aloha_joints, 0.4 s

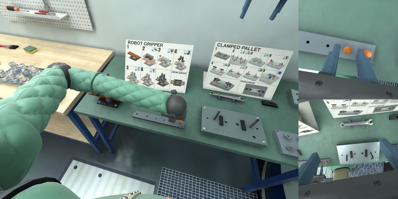R joints 99 49 -82 87 -85 105 -141, 860 -352 1328, 0 0 -100, 0 -100 0, 110. L joints 69 27 -97 126 41 -89 93, 562 -53 934, 39 -5 -92, -14 -99 0, 30. Torso joints 801. Base. Head 8 49. Camera 142 8 1556, 64 10 -76, 15 -99 0
[1.200, 0.474, -1.700, 2.206, 0.719, -1.557, 1.631, 0.27, 1.720, 0.850, -1.425, 1.518, -1.490, 1.828, -2.456, 1.00, 0.801, 0.000, 0.000, 0.000, 0.148, 0.861]

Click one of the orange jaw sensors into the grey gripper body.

[1.202, 0.468, -1.710, 2.208, 0.700, -1.565, 1.659, 0.27, 1.720, 0.850, -1.425, 1.519, -1.490, 1.828, -2.455, 1.00, 0.801, 0.000, 0.000, 0.000, 0.148, 0.860]
